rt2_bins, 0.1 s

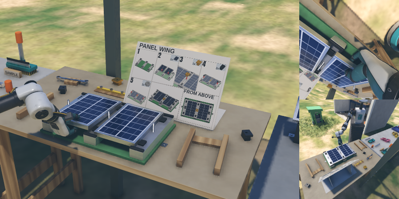R 688 -383 71, 86 48 -19, -15 -10 -98, 12, tips 15 35 123, 20 62 126, 4 62 126, -13 63 121, -28 63 110. Base. Camera 215 -1540 811, 51 73 -47, 83 -56 2

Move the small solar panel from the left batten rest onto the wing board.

0 128 128 125 124 134 128 255 128 125 130 128 130 129 128 129 129 128 128 128 128 128 128 128 128 128
